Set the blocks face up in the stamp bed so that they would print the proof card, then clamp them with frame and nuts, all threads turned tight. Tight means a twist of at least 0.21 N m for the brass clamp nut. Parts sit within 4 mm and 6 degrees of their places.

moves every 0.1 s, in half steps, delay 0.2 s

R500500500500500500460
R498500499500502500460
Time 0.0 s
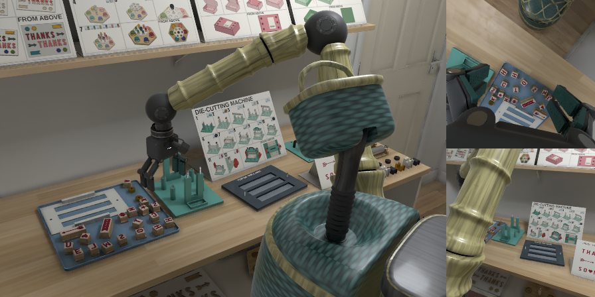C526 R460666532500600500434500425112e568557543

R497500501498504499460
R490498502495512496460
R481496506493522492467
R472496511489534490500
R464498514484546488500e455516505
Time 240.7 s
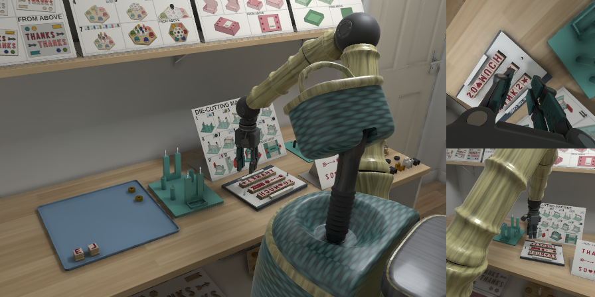C526 R524694609503600498409504541036e591558547

R394500502501462503500e448528528
R394500498499462502500e448530526
R396500494501464503500e447530523
R397500492501464503500e446528520
R394498489501462503500e442530519
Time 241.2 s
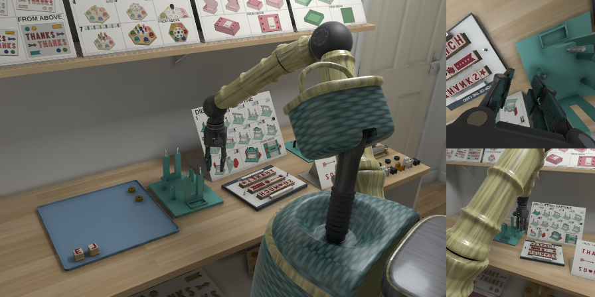C526 R495694610503600499400503507036e576565555

R396500485501464503500e442532514
R397500483501464503500e440532513
R398500481499464502500e437532510
R398500477499464502500e437532507
R397500474501462503500e436534504
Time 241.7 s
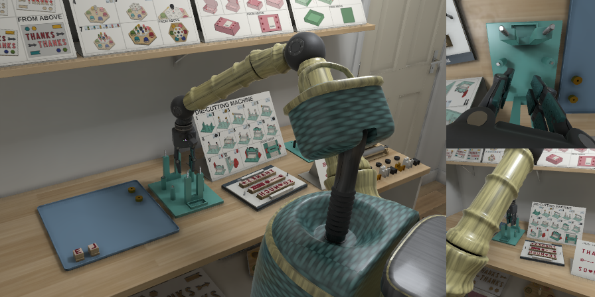C526 R467694607502600500404502473036e560574560

R398498473501462503500e437534501
R399500469499464502500e434538499
R403510466499466502500e435540497
R409522467501468503500e435542497
R431538473501474503500
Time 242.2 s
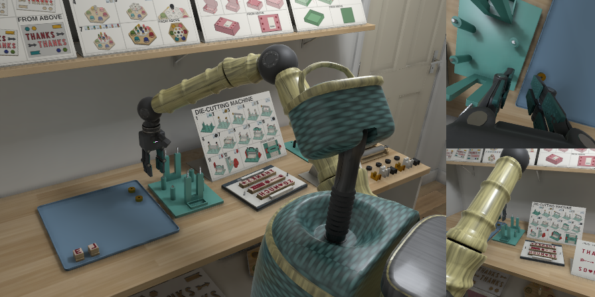C526 R439694599502600500419501442036e541584560

R452552479499482502500
R474556490499490502500
R489552495
R498534499
R501516498
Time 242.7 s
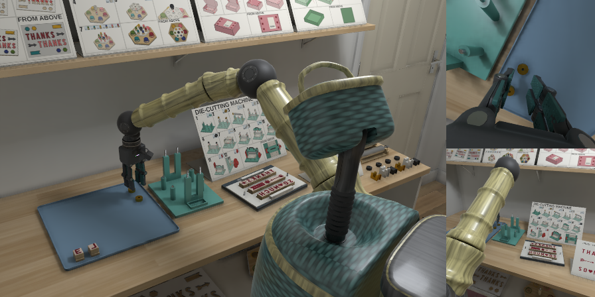C526 R424706594501600500431500428036e527595560

hold
R500502500
hold
hold
hold
R501506498500496500500
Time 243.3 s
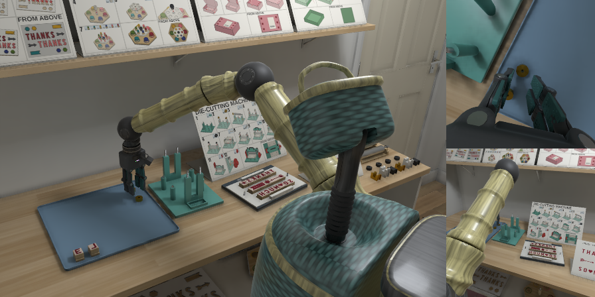C526 R424710594500600500431500428036e526597561

R500516500500494500500
R500524500
R500526500
R500522500
R500516500
R500508500
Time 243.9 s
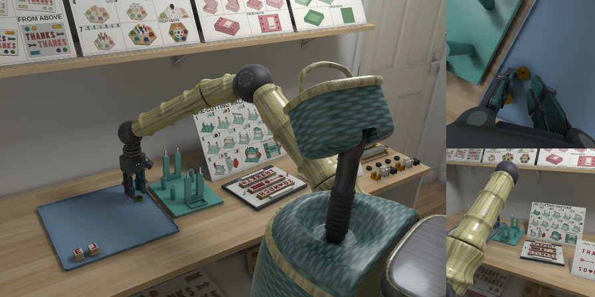C526 R424715594500600500433500426036e525599562

hold
R501500498500498500464
hold
R500500500
hold
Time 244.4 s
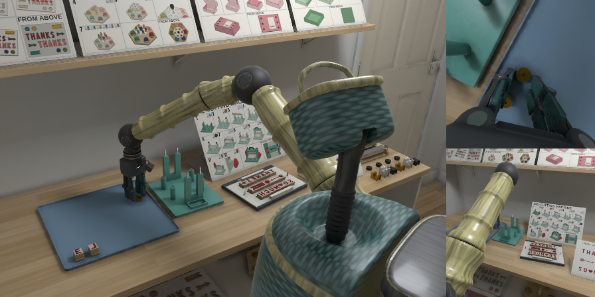C526 R424717594500600500433500426036e524600562

hold
hold
R500492500e505498503
R500482500e506494501
R501466498e509484495
R499454497e512478493
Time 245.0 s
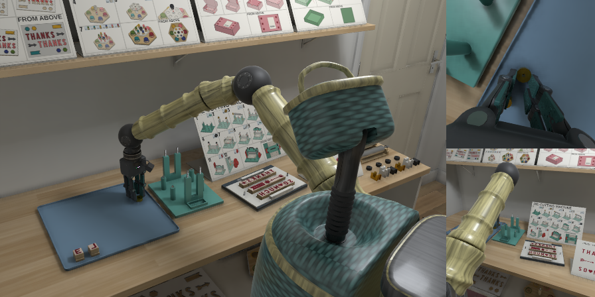C526 R424717594500600500433500425025e524600562

R503448495500498500500e516476494
R512452490501494498500e521472494
R527468477501482498500e531470500
R544482464500470500500
R567494450500458500500
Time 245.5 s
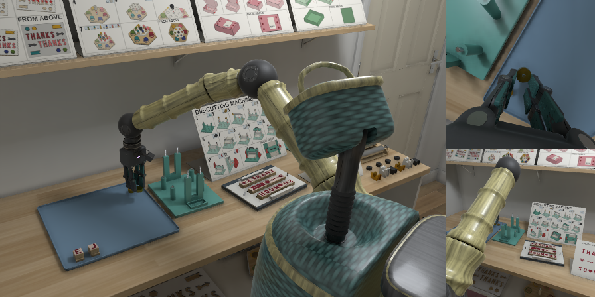C526 R426705593500600500435500424025e528594561

R581496444500448500500
R588498443498442499500e585472521
R590498448498442499500e588482525
R589500459498442499500e588488525
R593500465499440497500e590494526
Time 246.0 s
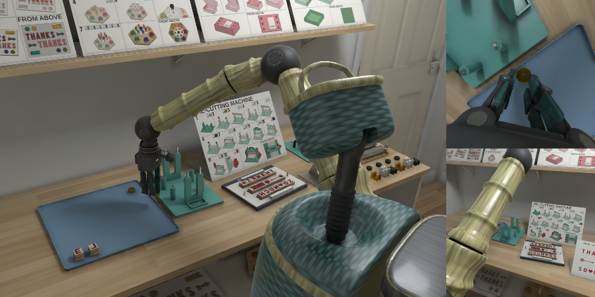C526 R444703580500600501472501404025e546584563

R591498473499440497500
R593500483499440497500
R593500492499440497500
R594498499498442499500e603522530
R594498508498442499500e609530531
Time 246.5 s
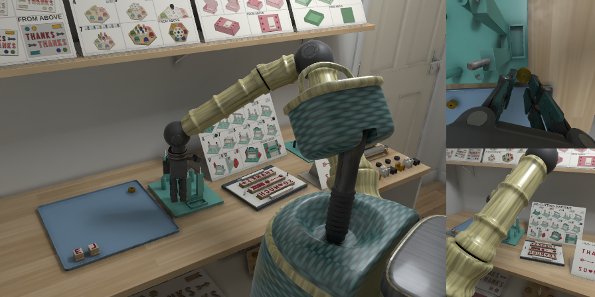C526 R469703571499600501528501404025e571582570

R593500519499442497500e609536527
R593502528499440497500e611542523
R593500534501440498500e613546519
R592498545501440498500e616552514
R592500554501442498500e614560509
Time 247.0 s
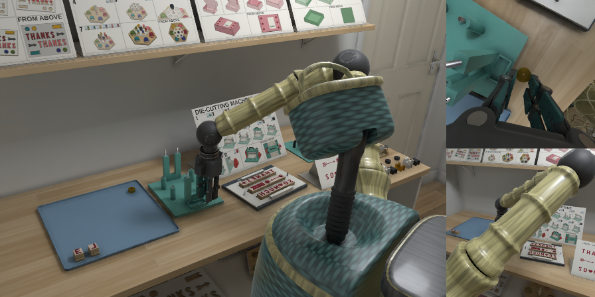C526 R494703574499600500575501434025e602590577

R588502561501444498500e609564504
R583504563501448498500e599564502
R564508551501460498500e573554500
R545512540501472498500e545540500
R524514525502484496500e521524502
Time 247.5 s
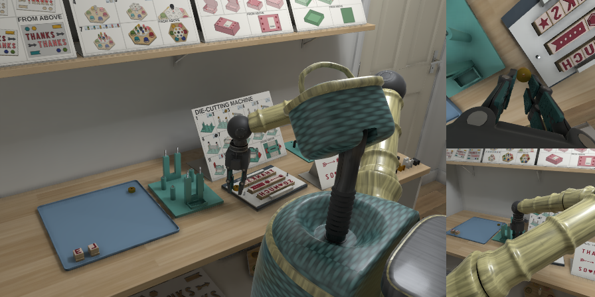C526 R519704589498600500598501482025e633607579

R510512512501494498500e504510502
R503508504e499502502
R500504500
hold
hold
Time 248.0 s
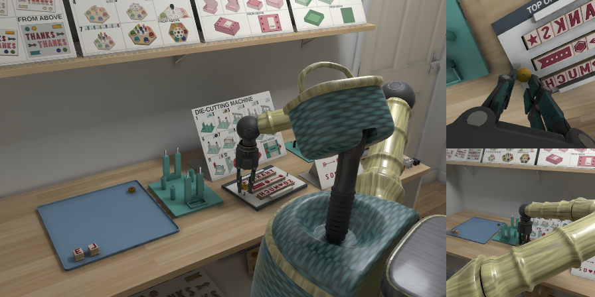C526 R526707594499600500600501496025e640614580

hold
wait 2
R500500500
R500506500
R501508498
R499508497
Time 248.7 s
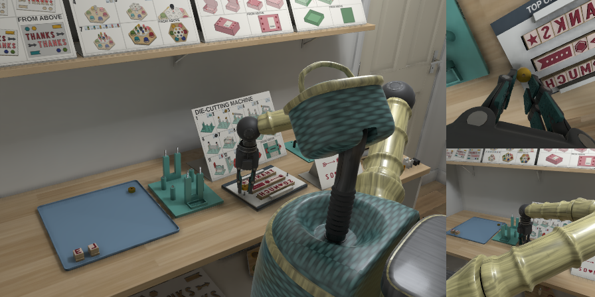C526 R526708594499600500600501496025e640614580

R498508499
R498508499
R501508498
R500498500
hold
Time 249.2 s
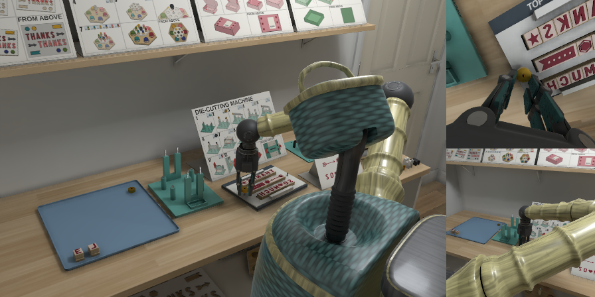C526 R526710594500600500600500496025e639614580

hold
hold
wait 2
R499500497
R500498496
hold
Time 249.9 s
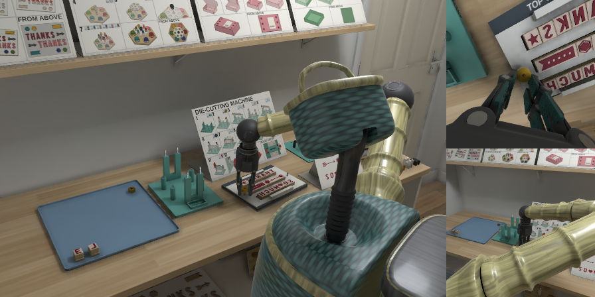C526 R526710595499600500600501496025e639614580

hold
hold
R499500497
hold
R501500498
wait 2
R500502500
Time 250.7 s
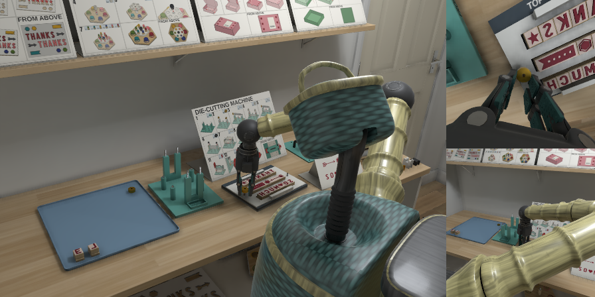C526 R526710594499600500600501496025e639614580

hold
R498502499
hold
R499502497
R501506498
R501508498
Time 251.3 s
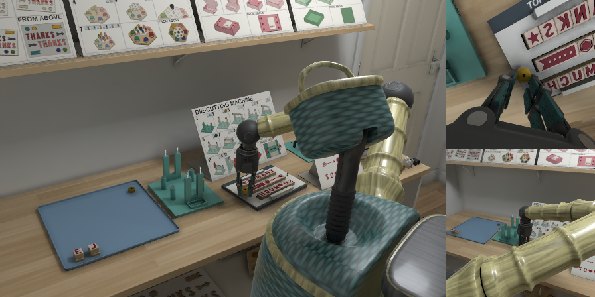C526 R526710594499600500600501496025e639614580

R499510497
R499510497
R499498497
hold
hold
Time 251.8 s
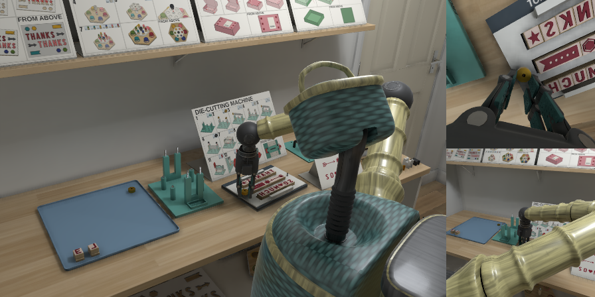C526 R526712594499600501600501496025e639614580

hold
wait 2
R499498497500504500500
R494498499500526500500
R491498500500552500500
R488498503500578500500e477476498
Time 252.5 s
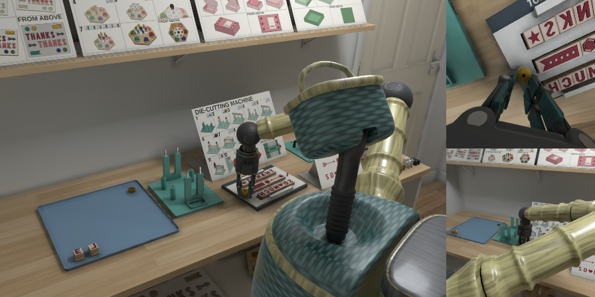C526 R526712594499600500600501495025e639614580

R486500506500596500500e472472498
R486500511500604500500e470468497
R488500512500604500500e470466494
R490500515500604500500e470466492
R495500515500600500500e473466491
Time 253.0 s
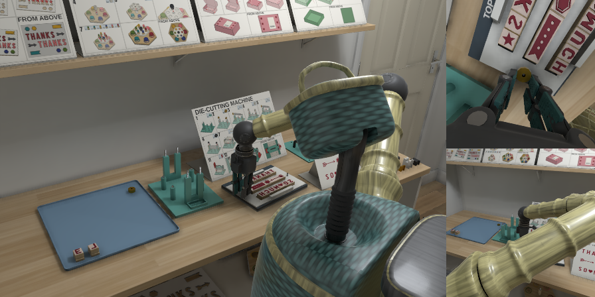C526 R522712596500600500570500429025e632607580

R497500514501586498500e477472493
R499500511501562498510
R501500503501510498507
R501500494502460501500
R503500486502424501500e521528508
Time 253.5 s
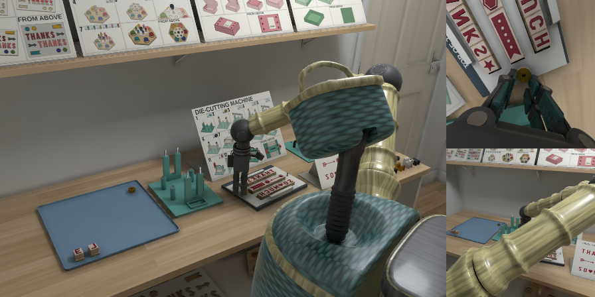C526 R521712599500600500494500400025e626599578

R504500482500404500500e526536510
R508502484500398500500e527536509
R509502486500396500500e530536508
R512500488500396500500e530536506
R513500491500400500500e531534504
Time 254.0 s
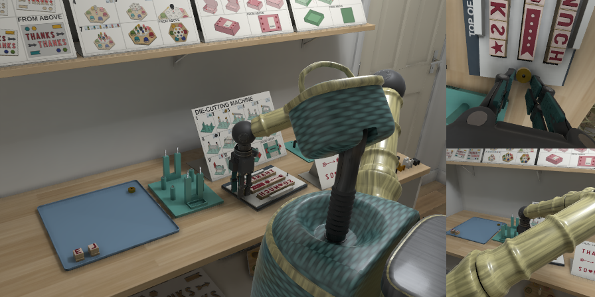C526 R522713596500600500559501419032e631606579

R514500494500414500500e525530503
R511500496500436500490e517520502
R501500498500488500500e500502500
R491500500500542500500
R488500503500578500500e474476498
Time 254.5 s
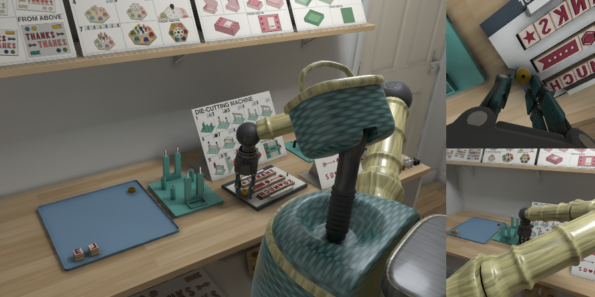C526 R526713595499600500600501490027e638614581

R484500506501596498500e471472499
R487500509500602500495e470470497
R488500512500602500500e471466495
R491500514500604500500e472466493
R493500514502600501500e471466490
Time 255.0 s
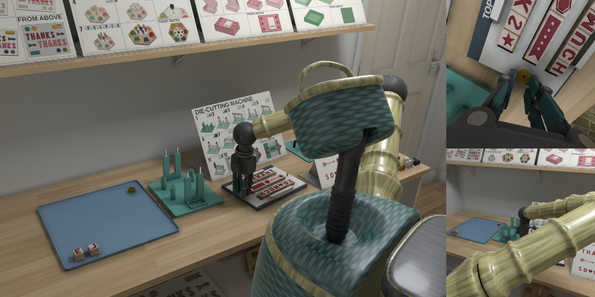C526 R523713596500600500570500429025e632608580

R496500513503586499500e478470491
R499500511501568498500
R499500506502538501500
hold
hold
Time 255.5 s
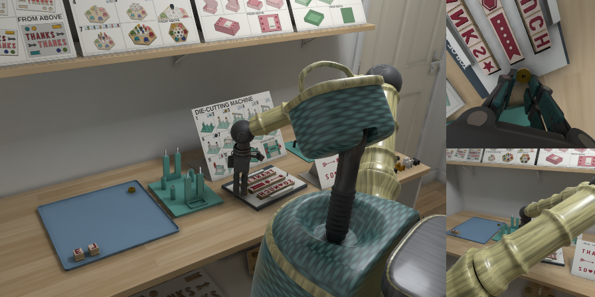C526 R521713599500600500493500400025e626600578

R500500496500474500510
R500500491500444500507e513520506
R500500487500420500500e520530510
R503500484500404500500e524534510
R508500484500396500500e530534508
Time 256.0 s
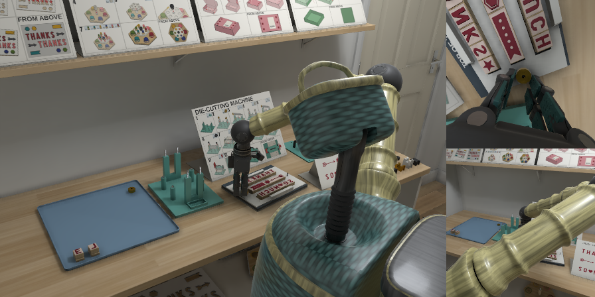C526 R521713599500600500508500400033e627601578

R510498485502396501500e530534506
R511498487500396500500e530534506
R513500491500400500500e530532503
R512500493500416500500e526528502
R509498495500438500490e517520502
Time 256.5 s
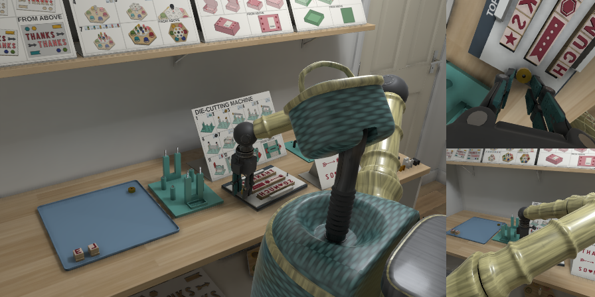C526 R524713595500600500586500449032e634610580

R501498498500490500500e502502501
R493500501500540500500e485486499
R488500503500576500500
R486500506500596500500e470470497
R486500511500604500495e470470497
